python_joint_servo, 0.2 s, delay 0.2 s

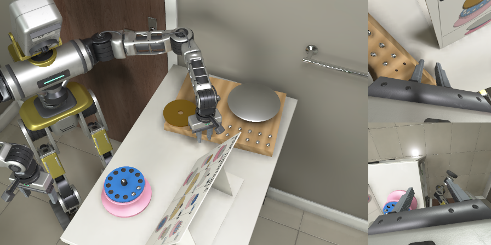R joints 127 42 -125 102 -65 78 96, 443 -210 172, 0 0 -100, -74 -68 0, 82. L joints 99 60 -103 83 95 -86 9, 488 384 95, 0 -1 -100, -22 -98 1, 28. Torso joints 406. Base. Camera 1226 -179 1307, -53 34 -77, 55 84 -1
right.servo_j([2.223, 0.739, -2.174, 1.773, -1.129, 1.365, 1.671])
right.gripper.move(0.082)
left.servo_j([1.733, 1.055, -1.793, 1.440, 1.665, -1.495, 0.150])
left.gripper.move(0.028)
torso.move(0.406)
base.move(0.000, 0.000, 0.000)

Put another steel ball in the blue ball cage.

left.servo_j([1.735, 1.162, -1.840, 1.254, 1.672, -1.475, -0.014])
